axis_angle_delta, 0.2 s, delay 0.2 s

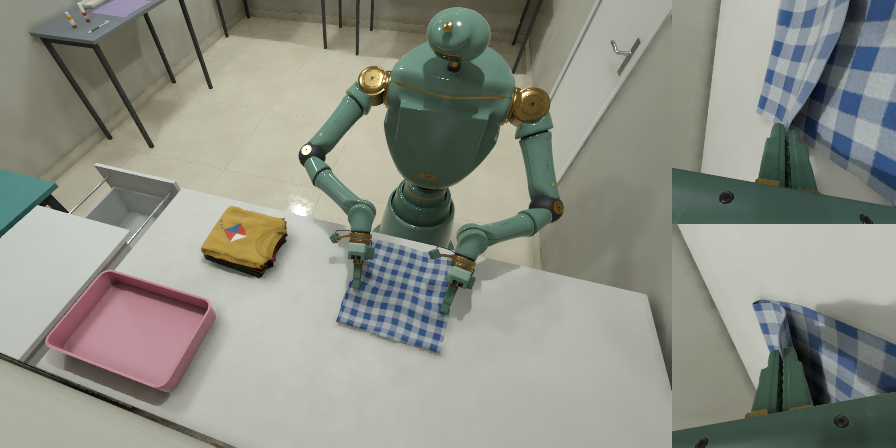R 671 -128 49, 81 16 -57, -57 0 -82, 2. L 670 129 48, 81 -14 -57, -57 0 -82, 2. Base. Camera 1157 1 964, -59 -22 -78, -31 95 -3

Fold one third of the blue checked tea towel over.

right position: -2.5 0.0 -2.1; gripper: 0.0
left position: -2.5 0.0 -2.1; rotation: 0.97 -0.14 -0.20 0.1; gripper: 0.0
